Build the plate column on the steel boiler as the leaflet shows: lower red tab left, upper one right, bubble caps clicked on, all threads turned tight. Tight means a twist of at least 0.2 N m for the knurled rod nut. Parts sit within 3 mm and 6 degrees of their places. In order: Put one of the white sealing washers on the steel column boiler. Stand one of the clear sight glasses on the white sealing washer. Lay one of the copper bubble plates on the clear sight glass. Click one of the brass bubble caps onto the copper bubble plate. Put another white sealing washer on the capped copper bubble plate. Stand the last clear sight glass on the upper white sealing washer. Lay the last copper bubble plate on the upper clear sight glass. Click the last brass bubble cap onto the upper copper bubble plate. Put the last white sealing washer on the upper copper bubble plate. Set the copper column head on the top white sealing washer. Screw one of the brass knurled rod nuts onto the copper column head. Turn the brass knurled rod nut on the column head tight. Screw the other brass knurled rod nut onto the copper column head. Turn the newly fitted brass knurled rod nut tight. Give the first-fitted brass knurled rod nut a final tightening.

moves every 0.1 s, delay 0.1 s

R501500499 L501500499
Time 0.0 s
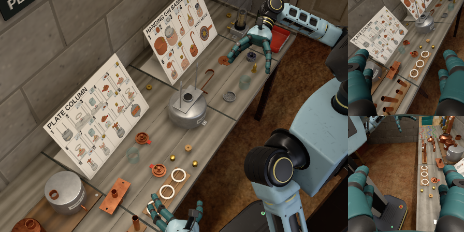C555 R565731467462534414411510544112t519434631i519566631m481566631r481434631e657734494 L505745346483544588594535500111t519566631i519434631m481434631r481566631e583751310

R501503499 L501503499
R501509499e500509500 L501510499e500509500
R501518500e500518500 L501518500e500518500
R501524500e500525500 L501524500e500526500
R501525500e500527500 L501524500e499527499
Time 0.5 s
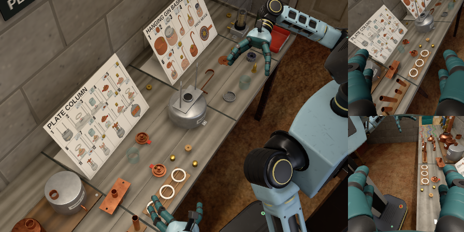C555 R565735467462534414411510544112t519434631i519566631m481566631r481434631e657739494 L505750346483544588594535500111t519566631i519434631m481434631r481566631e583756310

R501519499e500521500 L501519499e499521499
hold
R501504499
hold
hold
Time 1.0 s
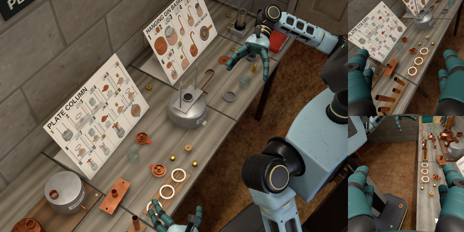C555 R565740467462534414411510544112t519434631i519566631m481566631r481434631e657744494 L505754346483544588594535500111t519566631i519434631m481434631r481566631e583761310

hold
L500500500 B502498502
B509491511
B519481523
B529472534
B536465543
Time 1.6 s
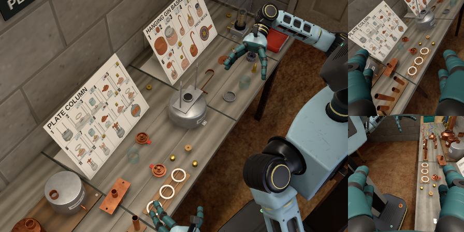C555 R562740470466535413409510540112t519434631i519566631m481566631r481434631e650744506 L507755347479544587594535505111t519566631i519434631m481434631r481566631e588761318

B541460549
B543459550
B541461548
B536465543
B528472535
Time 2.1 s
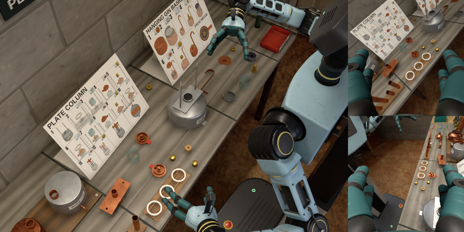C555 R547740492482534408403510523112t519434631i519566631m481566631r481434631e628744540 L515754360464545582591535521111t519566631i519434631m481434631r481566631e600761344

B519481523
B509492510
hold
hold
hold
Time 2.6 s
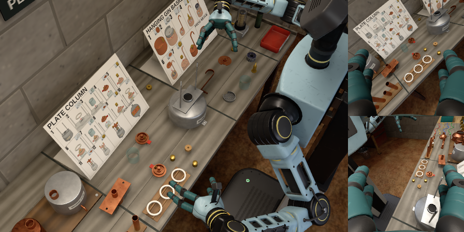C555 R541740496487534407402510517112t519434631i519566631m481566631r481434631e622744547 L517754363459544580590535527111t519566631i519434631m481434631r481566631e602761350

hold
hold
hold
hold
hold
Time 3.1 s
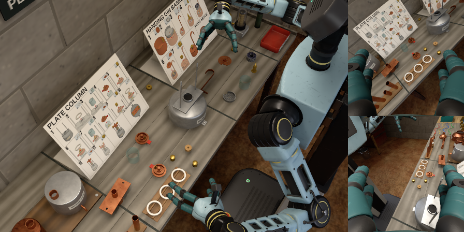C555 R541740496487534407402510517112t519434631i519566631m481566631r481434631e622744547 L517754363459545580590535526111t519566631i519434631m481434631r481566631e602761350

R505507502504500500500t500511500i500490500m500490500r500510500 L493503504498500500500t500489500i500511500m500511500r500489500
R508515507508501500500t500512500i500488500m500488500r500512500 L484507510495501500500t500488500i500512500m500512500r500488500
R512527515515502500500t500511500i500489500m500489500r500511500 L472515519491502499500t500489500i500511500m500511500r500489500
R515537521521502500500t500510499i500490499m500490499r500510499 L464522526487503498500t500489499i500511499m500511499r500489499
R518545530528503500500t500511500i500489500m500489500r500511500 L458534533482504498500t500489500i500511500m500511500r500489500
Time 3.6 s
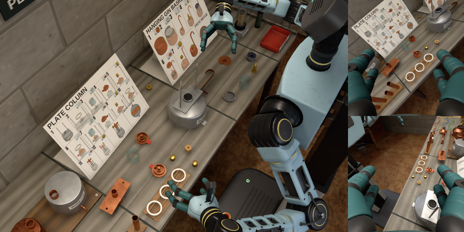C555 R544746499486543411402508520092t519446631i519554632m481554632r481446632e626743548 L511758366461549578591536523092t519554631i519445631m481445631r481555631e597761347

R520551539533503500500t500511500i500489500m500489500r500511500 L457544539477505497500t500489500i500511500m500511500r500489500
R521551548537503499500t500511500i500489500m500488500r500511500 L463554544472506496500t500488500i500512500m500512500r500488500
R521550555539503499500t500505500i500490500m500490500r500510500 L472561546469507495500t500495500i500510500m500510500r500490500
R521544561540504499500t500505500i500496500m500496500r500504500 L485566546467509495500t500495500i500505500m500505500r500496500
R521538565540504500500t500501500i500500499m500500499r500500499 L497569545466510494500t500499500i500500499m500500499
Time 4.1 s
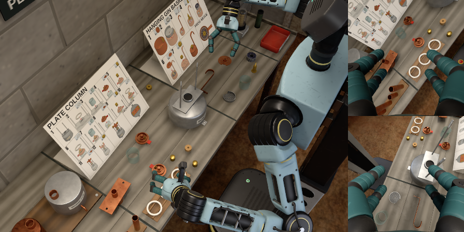C555 R551767516482578440403497525063t519461631i519540631m481539631r481460631e637737551 L496778382471575560594534503061t519539631i519461631m481461631r481539631e582759338

R522531568541504500500t500508499i500491499m500491499r500509499 L510570544466511493500t500492499i500510499m500510499r500490499
R522524571541504500500t500501500i500499500m500499500r500501500 L519570543467512492500t500498500i500502500m500502500r500497500
R523516571540504501500t500508499i500487499m500487499r500513499 L526567544468513490500t500492499i500513499m500513499r500487498
R523509570538504501500t500497500i500502500m500502500r500498500 L529563544470512490500t500502500i500498500m500498500r500502500
R522504562534504501500i500502500r500498500 L526554541474511491500
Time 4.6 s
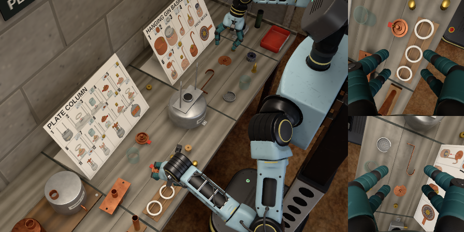C555 R559778545479597490405482525050t519467631i519533631m481533631r481467631e647730552 L500806400489596525595517476047t519532631i519469631m481469631r481531631e560758336

R521500553529503501500 L522545537479509493500
R518497539522502501500 L515532530485507495500
R514496527516502500500 L511522523490505496500
R509497515 L507512514
hold
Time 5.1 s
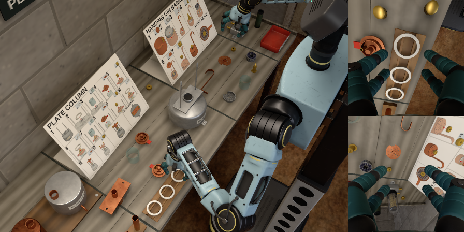C555 R565779564478595523406473521057t519463631i519537631m481537631r481463631e654726551 L508822413499600501593501464055t519536631i519464631m481464631r481535631e547765347

hold
hold
L500500500
hold
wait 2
R501499499
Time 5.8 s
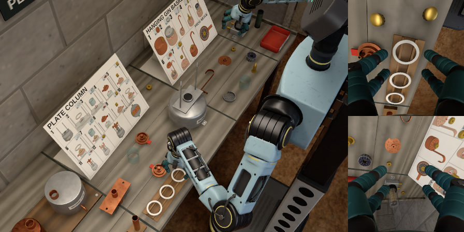C555 R566778565479594525406473521057t519463631i519537631m481537631r481463631e654725551 L508823414500600500593500463055t519536631i519464631m481464631r481536631e546765348

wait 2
L501507499
L501515499
L501523500
L501526500500499501500
L500524499
L501520499
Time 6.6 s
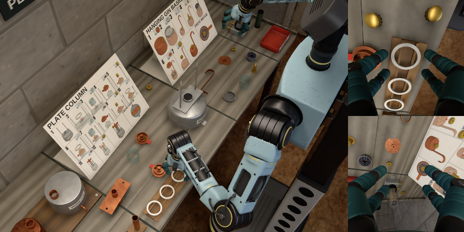C555 R566778565479594525406473521057t519463631i519537631m481537631r481463631e654725551 L508830414500600500593500463055t519536631i519464631m481464631r481536631e548767349

L501513499
hold
hold
hold
hold
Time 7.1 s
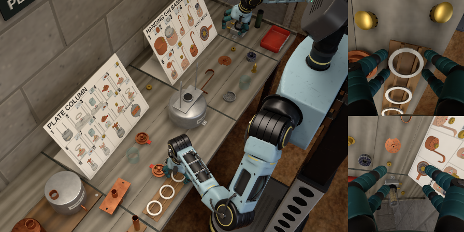C555 R566778565479594525406473521057t519463631i519537631m481537631r481463631e654725551 L508834414499600500593501464055t519536631i519464631m481464631r481536631e548767350

Lt500488500i500512500m500512500r500488500
hold
Lt500492500i500508500m500508500r500492500
Lt500499499i500503499m500504499r500497499
Lt500496499i500508498m500509498r500492498
Lt500493498i500512497m500513497r500488497
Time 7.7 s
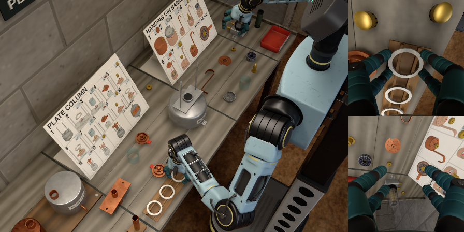C555 R566778565479594525406473521057t519463631i519537631m481537631r481463631e654725551 L508834414499600500593501464043t519530631i519470631m481469631r481530631e548767350

hold
Li500510498
Lm500511498
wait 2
L500490500
L500479500
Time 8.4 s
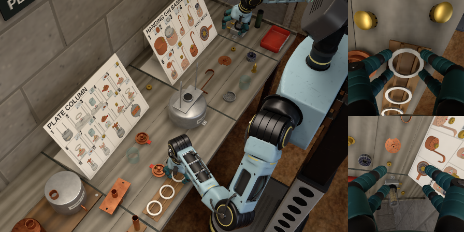C555 R566778565479594525406473521057t519463631i519537631m481537631r481463631e654725551 L508834414499600500593501464041t519529630i519471631m481471631r481529631e548767350

L501462502500502500500
L501448505501505501500
L503435513501509501500
L504426521500511501500
L505423532500514500500e457492523
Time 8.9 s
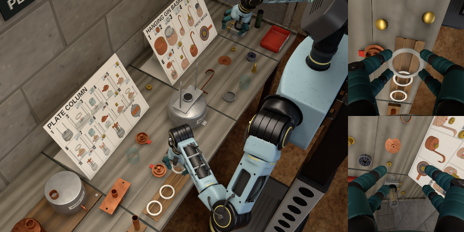C555 R566778565479594525406473521057t519463631i519537631m481537631r481463631e654725551 L508813418498600501590502457041t519529630i519471631m481471631r481529631e544765349

L506424540499516499500e442484532
L507426546499517499500e434475540
L507428549500518500500e435469546
L508429551503518503500e440463548
L509431553506519506500e446457548
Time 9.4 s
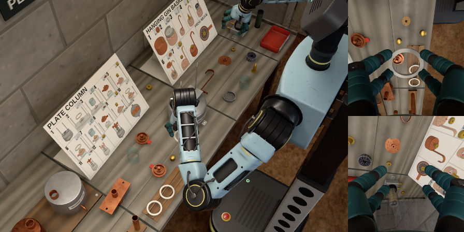C555 R566778565479594525406473521058t519463631i519537631m481537631r481463631e654725551 L510784436497600502578503438041t519529630i519471631m481471631r481529631e520756364

L510436558509519509500e453454548
L511442563511519510500e459448549
L511450570508518506500e466446559
L511459576501518500500e474441571
L511469579494516495500e485437582
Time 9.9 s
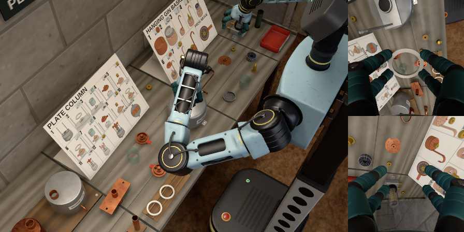C555 R566778565479594525406473521058t519463631i519537631m481537631r481463631e654725551 L514763462490599512559516421041t519529630i519471631m481471631r481529631e504737386

L510478579489514492500e497436584
L509489571490511493500e508451575
L507498559493509495500
L505507540497507498500
L503513523
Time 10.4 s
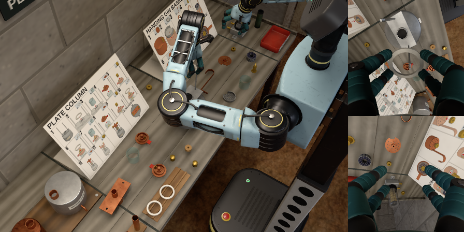C555 R566778566479594525406473521058t519463631i519537631m481537631r481463631e654725551 L517759487500600500548500412041t519529630i519471631m481471631r481529631e504721411

L502512510
L501508503501501500500
hold
hold
hold
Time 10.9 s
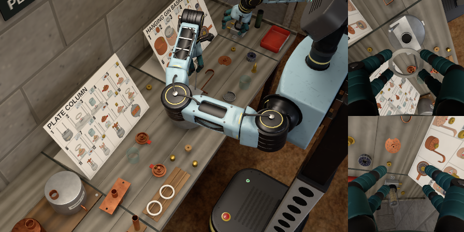C555 R566778565479594525406473521058t519463631i519537631m481537631r481463631e654725551 L517762491500600500545500411041t519529630i519471631m481471631r481529631e507721417

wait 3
L500499498
L500499497
hold
hold
L501499498
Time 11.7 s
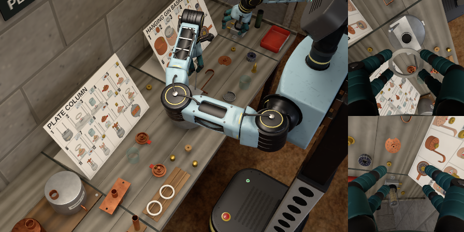C555 R566778565479594525406473521058t519463631i519537631m481537631r481463631e654725551 L517762491500600500545500411041t519529630i519471631m481471631r481529631e506721416

hold
hold
L500508498
L500518498
L500532498
L501543498500501500500
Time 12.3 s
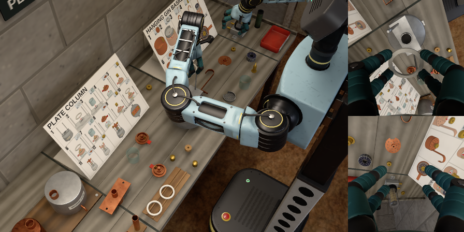C555 R566778565479594525406473521058t519463631i519537631m481537631r481463631e654725551 L517767491500600500545500411041t519529630i519471631m481471631r481529631e507723416

L500550498
L501554498
L500556498
L501556498e506522499
L500554498e507521501
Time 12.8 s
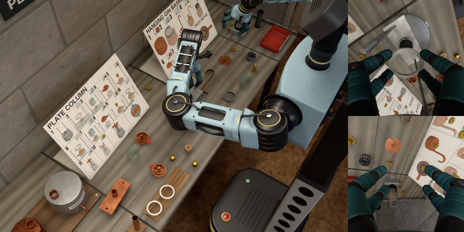C555 R566778565479594525406473521058t519463631i519537631m481537631r481463631e654725551 L517788491500600499544499410041t519529630i519471631m481471631r481529631e508733415

L501549498e507518501
L500540498
L500530498
L500518499
hold
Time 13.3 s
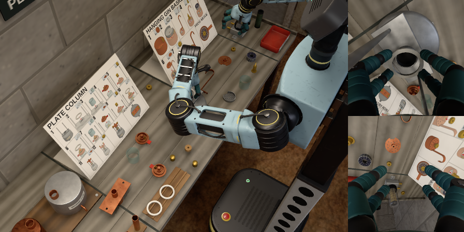C555 R566778565479594525406473521058t519463631i519537631m481537631r481463631e654725551 L517803491500600500544500410041t519529630i519471631m481471631r481529631e511738415

hold
hold
hold
L500502498
L500504497
L500507497
